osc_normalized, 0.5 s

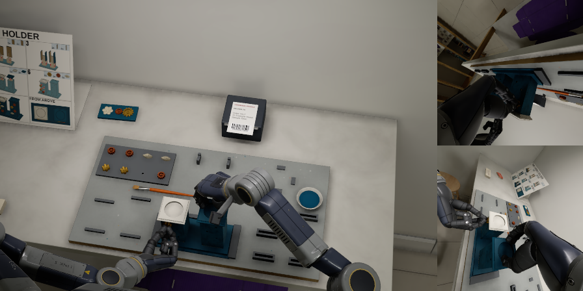R 509 -50 185, 1 2 -100, 51 86 2, 34, tips 16 25 124, 23 72 126, 6 75 125, -10 40 66, -21 39 59. L 459 64 120, 100 -5 2, 2 72 69, 0, tips 15 -42 124, 23 -49 125, 6 -50 124, -10 -41 57, -22 -41 52. Base. Camera -311 -239 1621, 57 12 -81, 18 -98 -2

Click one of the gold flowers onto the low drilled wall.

[0.005, -0.001, -0.002, 0.000, 0.000, 0.000, -0.13, -0.006, -0.042, -0.001, 0.006, 0.023, -0.005, 0.000, 0.000, 0.000, 0.000, 0.000, 0.000, 0.000, 0.000, 0.000, -0.046, 0.002, 0.003, 0.000, 0.000, 0.000, 0.99, 0.000, 0.000, 0.000, 0.000, 0.000, 0.000, 0.000, 0.000, 0.000, -0.005, -0.010, -0.011, 0.000, 0.000, 0.000, 0.002, 0.000, -0.001]
